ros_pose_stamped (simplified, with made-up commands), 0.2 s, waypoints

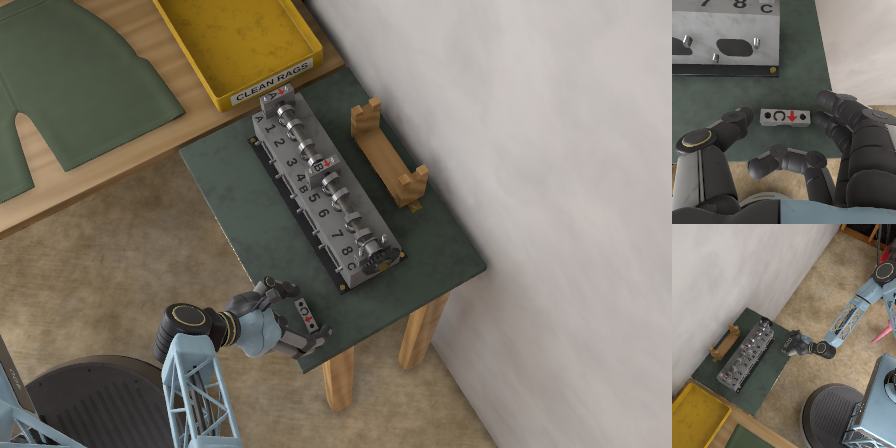R 605 -106 847, 74 -9 -67, -10 -99 2, 80, tips 0 -53 176, 30 50 178, 0 51 178, -30 -26 119. Base. Camera 457 -496 2252, 20 34 -92, 85 -53 -1
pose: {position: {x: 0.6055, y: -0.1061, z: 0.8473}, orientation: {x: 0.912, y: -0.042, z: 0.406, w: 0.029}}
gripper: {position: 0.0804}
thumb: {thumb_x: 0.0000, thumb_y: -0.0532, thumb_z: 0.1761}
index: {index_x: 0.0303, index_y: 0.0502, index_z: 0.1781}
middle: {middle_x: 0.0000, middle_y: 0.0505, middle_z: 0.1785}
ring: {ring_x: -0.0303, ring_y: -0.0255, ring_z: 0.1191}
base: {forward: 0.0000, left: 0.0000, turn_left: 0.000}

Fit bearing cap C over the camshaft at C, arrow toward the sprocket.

pose: {position: {x: 0.6054, y: -0.1061, z: 0.8475}, orientation: {x: 0.912, y: -0.042, z: 0.406, w: 0.029}}
gripper: {position: 0.0560}
thumb: {thumb_x: 0.0000, thumb_y: -0.0404, thumb_z: 0.1761}
index: {index_x: 0.0303, index_y: 0.0506, index_z: 0.1781}
middle: {middle_x: 0.0000, middle_y: 0.0387, middle_z: 0.1785}
ring: {ring_x: -0.0303, ring_y: -0.0256, ring_z: 0.1189}
